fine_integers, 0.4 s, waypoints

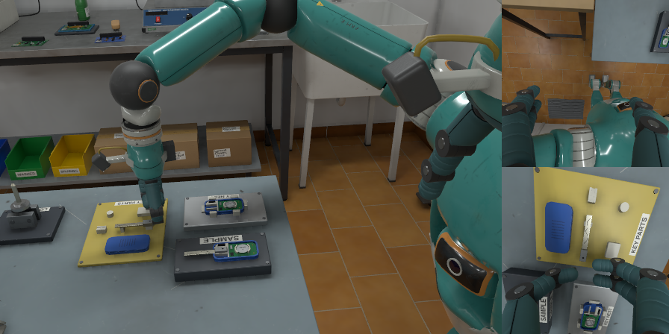R 584 -207 36, 0 0 -100, 21 -98 0, 18, tips 0 -18 130, 12 17 130, -12 17 131. L 301 219 310, 0 0 -100, 0 -100 0, 126, tips 0 75 145, 12 -74 147, -12 -74 147. Base. Camera 467 421 507, -7 -85 -53, -100 9 -2
58423,-20691,3615,-31224,-3292,22,1802,0,-1818,12959,1151,1680,13047,-1152,1707,13065,30084,21879,30998,31411,17,12,12610,0,7514,14544,1151,-7406,14654,-1152,-7406,14654,0,0,0

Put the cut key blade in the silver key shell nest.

59659,-20345,3248,-31400,-396,-57,1821,0,-1868,13014,1151,1601,13062,-1152,1646,13064,30087,21876,30975,31407,19,3,12610,0,7514,14544,1151,-7406,14654,-1152,-7406,14654,-10,16,0
